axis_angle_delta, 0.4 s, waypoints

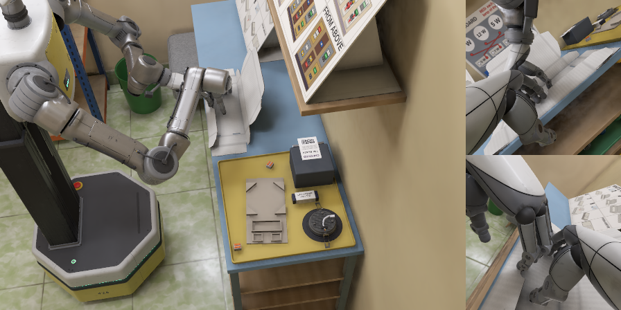R 606 31 817, 8 1 -100, 15 99 2, 78, tips 11 3 133, 24 96 136, 6 98 135, -11 99 132. L 523 27 820, 34 -8 -94, -91 21 -35, 63, tips 12 -11 134, 25 -91 135, 7 -89 134, -11 -91 131. Base. Camera 526 -1346 2170, 5 64 -77, 99 -14 -6

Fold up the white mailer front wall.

right position: -0.2 0.0 -0.8; rotation: 0.52 0.75 0.42 0.4; gripper: 7.8; thumb: 0.0 0.1 0.0; index: 0.1 0.1 0.0; middle: 0.0 0.0 0.0; ring: 0.0 -0.1 0.0
left position: -3.1 0.4 0.4; rotation: -0.19 -0.98 0.00 6.5; gripper: 6.7; thumb: -0.1 -0.1 0.0; index: 0.0 0.0 0.0; middle: 0.0 -0.8 0.2; ring: 0.0 -0.1 0.0
base: 0.0 0.1 0.0
